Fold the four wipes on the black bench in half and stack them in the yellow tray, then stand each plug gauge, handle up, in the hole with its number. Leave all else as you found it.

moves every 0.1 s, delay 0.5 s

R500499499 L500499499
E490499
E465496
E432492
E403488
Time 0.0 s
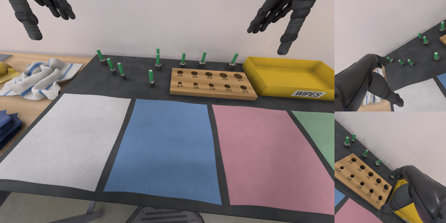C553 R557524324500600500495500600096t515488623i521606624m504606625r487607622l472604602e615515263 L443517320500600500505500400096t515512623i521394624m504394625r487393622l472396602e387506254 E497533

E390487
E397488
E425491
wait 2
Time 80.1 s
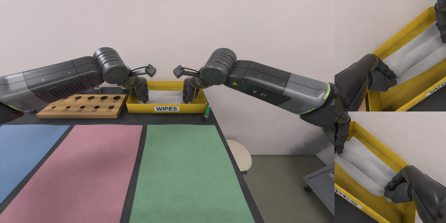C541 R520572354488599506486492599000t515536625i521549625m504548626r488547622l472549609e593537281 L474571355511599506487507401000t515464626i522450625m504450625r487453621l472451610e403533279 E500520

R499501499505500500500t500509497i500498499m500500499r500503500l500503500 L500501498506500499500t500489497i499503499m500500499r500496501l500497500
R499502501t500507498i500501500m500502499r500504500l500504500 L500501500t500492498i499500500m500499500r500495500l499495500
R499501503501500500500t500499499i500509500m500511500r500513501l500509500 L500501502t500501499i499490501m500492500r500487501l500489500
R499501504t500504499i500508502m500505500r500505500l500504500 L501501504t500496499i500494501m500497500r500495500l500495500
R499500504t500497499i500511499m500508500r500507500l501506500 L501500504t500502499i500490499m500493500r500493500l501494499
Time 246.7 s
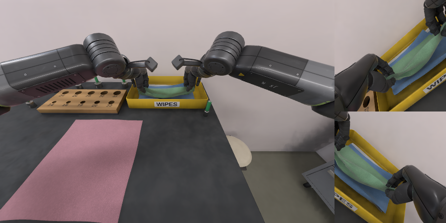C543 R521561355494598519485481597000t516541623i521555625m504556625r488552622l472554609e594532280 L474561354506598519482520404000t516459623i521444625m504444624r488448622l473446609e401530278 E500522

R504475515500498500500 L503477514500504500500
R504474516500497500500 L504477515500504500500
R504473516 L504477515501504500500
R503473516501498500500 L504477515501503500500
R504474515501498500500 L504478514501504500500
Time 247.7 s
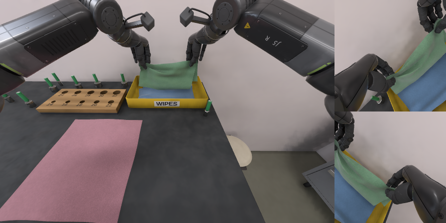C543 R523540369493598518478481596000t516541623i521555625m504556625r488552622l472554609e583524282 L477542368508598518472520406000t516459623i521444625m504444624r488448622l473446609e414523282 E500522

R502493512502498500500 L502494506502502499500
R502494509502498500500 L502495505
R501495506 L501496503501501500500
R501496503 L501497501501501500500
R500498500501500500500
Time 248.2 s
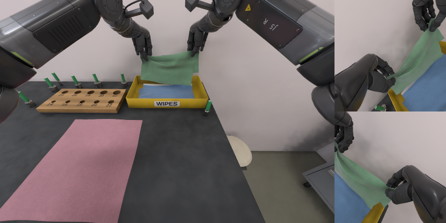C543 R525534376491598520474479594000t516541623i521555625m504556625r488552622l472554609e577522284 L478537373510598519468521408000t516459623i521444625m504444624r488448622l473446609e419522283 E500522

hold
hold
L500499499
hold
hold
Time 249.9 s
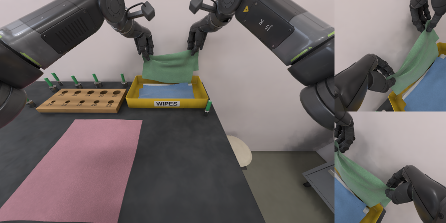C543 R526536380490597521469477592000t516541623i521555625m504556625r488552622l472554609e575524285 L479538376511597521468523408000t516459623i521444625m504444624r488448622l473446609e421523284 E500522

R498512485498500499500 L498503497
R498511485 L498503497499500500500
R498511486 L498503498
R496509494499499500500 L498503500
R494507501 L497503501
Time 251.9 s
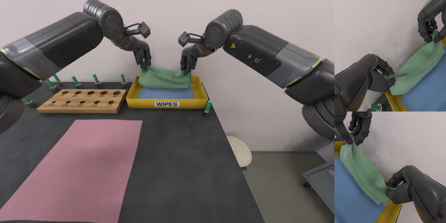C543 R520553373491598517468481593000t516541623i521555625m504556625r488552622l472554609e582532285 L476548374510598518467520408000t516459623i521444625m504444624r488448622l473446609e416528284 E500522

R501506487500504500500 L500510486500496500500
R501506488 L500509487500497500500
R500505490500503500500 L499509488499497500500
R501506492 L499509490499497500500
R501505492500503500500 L499509490
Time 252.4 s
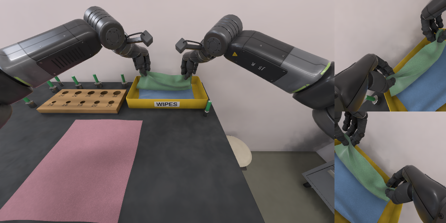C543 R519556367492598518474480594000t516541623i521555625m504556625r488552622l472554609e586532283 L475552369509598518472520406000t516459623i521444625m504444624r488448622l473446609e411529282 E500522

R501505491 L500509490500498500500
R500504491500503500500 L500508489500498500500
R501505490500503500500 L500508489500497501500
R501505490500503500500 L499508489500497500500
R502506489500503500500 L499508488500497500500
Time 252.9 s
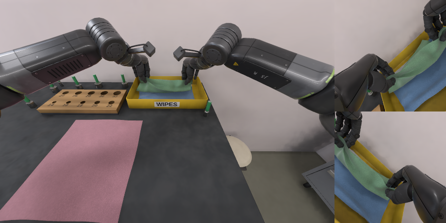C543 R520559363492598519478480596000t516541623i521555625m504556625r488552622l472554609e590533282 L475557364508598518478520405000t516459623i521444625m504444624r488448622l473446609e407529281 E500522

R501505490 L499507488500497500500
R501503493500502500500 L500505492
hold
hold
hold
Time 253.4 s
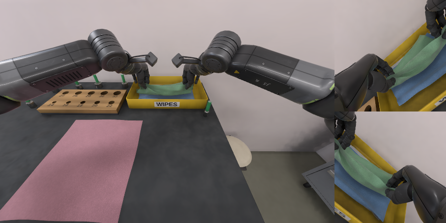C543 R520562359493598519483480597000t516541623i521555625m504556625r488552622l472554609e592534281 L475562359507598519481520404000t516459623i521444625m504444624r488448622l473446609e404530279 E500522

hold
R500496500500499500500 L500495501
R500493503 L500492504500501500500
R500489506500498500500 L500488507500502500500
R500487508500498500500 L501487509500503500500
R500486508500497499500 L501484511501503500500
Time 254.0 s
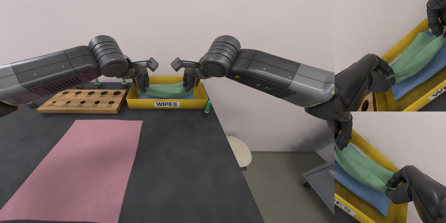C543 R521564357494598519486480597000t516541623i521555625m504556625r488552622l472554609e593534281 L475564357506598519484520403000t516459623i521444625m504444624r488448622l473446609e402531279 E500522

R500486508500497500500 L501484512
R501486509501497500500 L500484512501502500500e510495504
R501486509501497500500 L501484511500502500500e511495504
R501487512501497500500 L501484513500503500500e512495504
R501488514500497500500 L501483514501504500500
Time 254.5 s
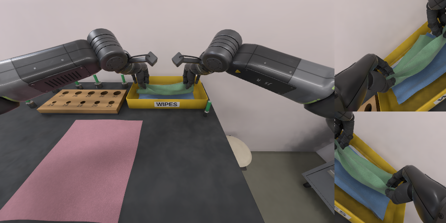C543 R521560360493598519483481597000t516541623i521555625m504556625r488552622l472554609e591533281 L475560360507598518481519404000t516459623i521444625m504444624r488448622l473446609e405530280 E500522

R501489516500496500500 L502483515501504500500
R501490516500496500500 L502483515501504500500
R501489516501496500500 L502483515500504500500
R502490515501497500500 L501484514500504500500
R500492513501497500500 L501488511501503500500
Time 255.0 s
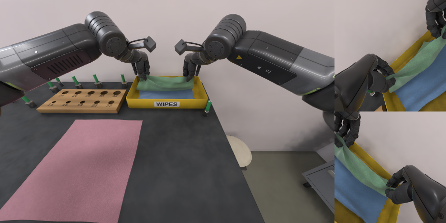C543 R521555364493598519478480596000t516541623i521555625m504556625r488552622l472554609e589531282 L475553366507598518478520405000t516459623i521444625m504444624r488448622l473446609e408527281 E500522

R500496512501497500500 L501494507501502499500
R499499511 L501498504501502499500
R500500511501498500500 L501500504501502500500
R499499511501498500500 L501500504501502500500
R500499510501498500500 L500500504501502500500
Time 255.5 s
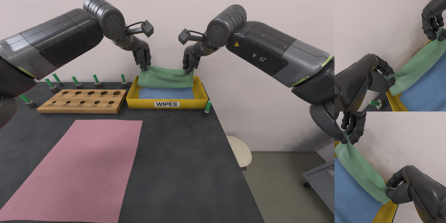C543 R521550372492598518472480594000t516541623i521555625m504556625r488552622l472554609e583530284 L476546373509598518471520406000t516459623i521444625m504444624r488448622l473446609e416526284 E500522

R499499508501498501500 L500499503
R499499506 L500499501501501500500
R500499503 L501498500
hold
hold
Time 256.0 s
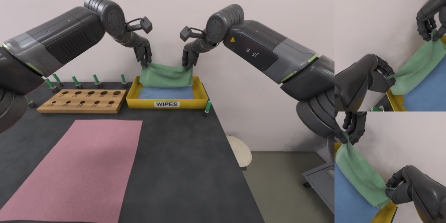C543 R521550379491598519469479593000t516541623i521555625m504556625r488552622l472554609e578531286 L476545377510598519468521408000t516459623i521444625m504444624r488448622l473446609e419526285 E500522

L500499498
hold
hold
hold
R498497500501499500500 L500498498500501499500
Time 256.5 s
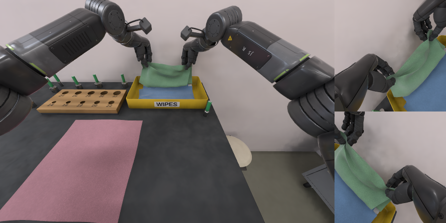C543 R521550382490598519467478592000t516541623i521555625m504556625r488552622l472554609e575531287 L477545378510598520466522409000t516459623i521444625m504444624r488448622l473446609e419527285 E500522

R496495502501498500500 L500498498501502499500
R494493503502498500500 L499497498501503499500
R494493503502498500500 L498498498501503500500
R496497502 L499499498501502500500
R498502500 L500502498
R499505499 L501504497
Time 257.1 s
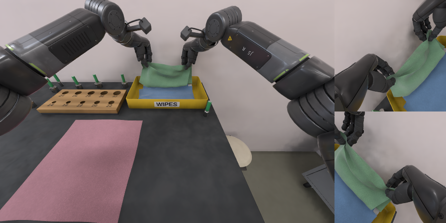C543 R521549382490597520467478592000t516541623i521555625m504556625r488552622l472554609e575531287 L477544378511597520466522409000t516459623i521444625m504444624r488448622l473446609e419527285 E500522

R500506498 L500504497
R500504495 L500504495500499500500
R500504492499501500500 L500504493499499500500
R500503490499502500500 L500504491498498500500
R500504489498502500500 L500504490
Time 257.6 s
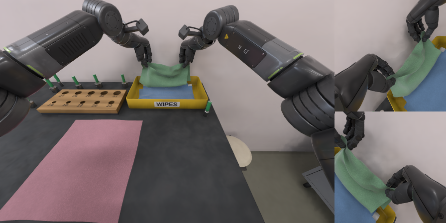C543 R519549384489597521464476590000t516541623i521555625m504556625r488552622l472554609e572531288 L476545378512597521463524410000t516459623i521444625m504444624r488448622l473446609e418528285 E500522

R501504488498503499500 L500506490499497501500
R500505487498503499500 L500507488499497501500e494497497
R500505486499504500500 L500508488498496501500e495497497
R501506486499504500500 L499507487498496500500
R501505487499504500500 L500507488499496500500
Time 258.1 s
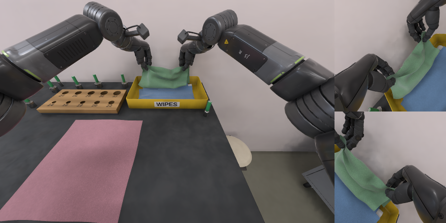C543 R518552381490597520466477591000t516541623i521555625m504556625r488552622l472554609e576532287 L476548375512597519465522409000t516459623i521444625m504444624r488448622l473446609e415529284 E500522

R501505488499503500500 L499506489500497500500
R500505488500502500500 L500506490500497500500
R501506489500502500500 L500507490
R501506489500503500500e507500497 L500507491500498500500
R501506489e507500497 L499507491500498500500
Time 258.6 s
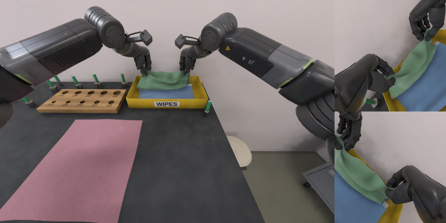C543 R519555375492598519472480594000t516541623i521555625m504556625r488552622l472554609e581532286 L476552370510598518470520407000t516459623i521444625m504444624r488448622l473446609e411528282 E500522

R501506488500503500500 L500508489500497500500
R501507487500503500500 L500509488500496500500
R501507486499504500500 L500510487500496500500
R502507486499504500500 L500510487500497501500
R501505487500503500500 L499508488500497501500
